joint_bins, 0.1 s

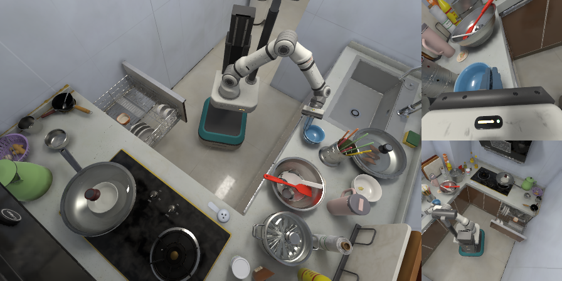R joints -77 30 101 112 -73 153, 368 476 880, 86 -21 -47, -41 -83 -37, 3. Torso joints 304. Base. Camera 979 -21 1857, -40 -4 -92, -17 98 3

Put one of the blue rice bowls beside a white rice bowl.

128 125 128 129 127 125 1 128 128 128 128
